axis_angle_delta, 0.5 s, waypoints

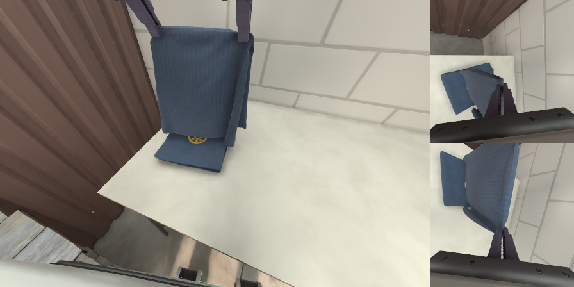R 571 4 424, 61 -10 -79, 78 -11 62, 5. L 607 236 422, 60 -9 -79, 78 -12 61, 7. Base. Head 8 46. Camera 150 12 483, 69 10 -72, 14 -99 0

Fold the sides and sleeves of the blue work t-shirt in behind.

right position: 0.0 -0.2 0.1; rotation: 0.13 0.07 -0.99 0.5; gripper: 0.4
left position: 0.1 -0.2 0.1; rotation: 0.89 0.26 0.38 0.1; gripper: 0.6
base: 0.0 0.0 -14.2
head: 0.1 0.0
